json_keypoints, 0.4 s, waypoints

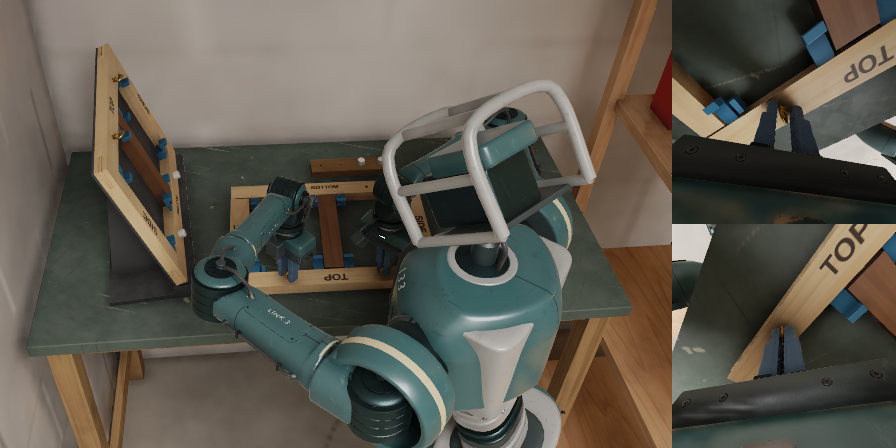R 297 -213 41, 0 0 -100, 100 1 0, 4. L 447 -80 40, 0 0 -100, -99 10 0, 17. Base. Camera -212 761 1149, 40 -62 -67, -82 -57 4
{"right": {"points": [296.4, -213.0, 160.7, 284.8, -213.4, 40.7, 308.4, -213.1, 40.7]}, "left": {"points": [447.4, -80.6, 159.9, 428.3, -78.6, 40.0, 465.4, -82.4, 39.8]}, "base": [0.0, 0.0, 0.000]}

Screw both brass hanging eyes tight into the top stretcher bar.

{"right": {"points": [297.8, -213.1, 158.6, 289.8, -203.5, 38.6, 305.7, -222.8, 38.6]}, "left": {"points": [447.3, -80.6, 159.4, 430.6, -77.9, 39.5, 462.9, -82.9, 39.3]}, "base": [0.1, -0.1, 0.000]}
